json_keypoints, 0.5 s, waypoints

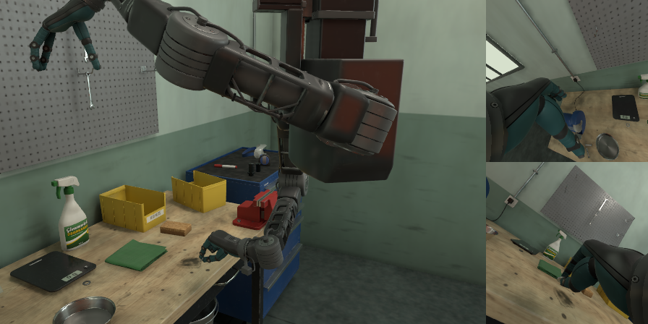R 317 -152 86, 56 -43 -71, 56 -44 70, 0, tips 15 39 124, 18 51 125, 7 45 63, -10 43 56. L 608 -30 659, 0 0 -100, -100 0 0, 96, tips 15 12 123, 21 -106 124, 4 -106 125, -13 -107 122. Base. Camera 355 887 670, -15 -95 -26, -99 15 0
{"right": {"points": [250.0, -100.6, 170.8, 311.7, -147.4, 78.6, 322.9, -156.2, 92.7], "thumb": [15.1, 39.0, 124.0], "index": [17.8, 51.4, 125.1], "middle": [6.6, 44.6, 62.8], "ring": [-10.0, 42.7, 55.9]}, "left": {"points": [608.4, -29.6, 779.2, 550.5, -29.7, 659.2, 666.5, -29.7, 659.2], "thumb": [15.1, 12.0, 123.1], "index": [21.1, -105.7, 124.2], "middle": [4.0, -106.2, 125.3], "ring": [-12.5, -106.9, 121.5]}, "base": [0.0, 0.0, 0.000]}

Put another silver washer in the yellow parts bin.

{"right": {"points": [262.4, -201.6, 259.8, 309.7, -240.0, 156.0, 321.2, -251.6, 167.4], "thumb": [16.8, 49.2, 120.8], "index": [18.8, 41.3, 121.4], "middle": [6.6, 44.7, 62.8], "ring": [-9.9, 42.3, 56.0]}, "left": {"points": [608.4, -29.6, 779.1, 550.4, -29.7, 659.1, 666.4, -29.6, 659.1]}}
